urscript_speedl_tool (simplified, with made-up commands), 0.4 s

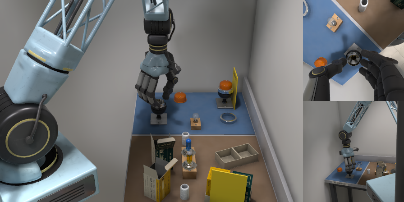R 11 708 1215, 0 100 0, -79 0 -61, 39, tips 0 -32 176, 30 29 178, 0 31 178, -30 29 178. Camera 803, -1 51 86, 100 2 0

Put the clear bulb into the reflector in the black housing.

speedl(in_tool([0.132, -0.088, -0.042, 0.00, 0.00, 0.00]), a=5)
rq_move(193)
set_thumb([0.000, 0.003, 0.000])
set_index([0.000, -0.002, 0.000])
set_middle([0.000, 0.001, 0.000])
set_ring([0.000, -0.002, 0.000])
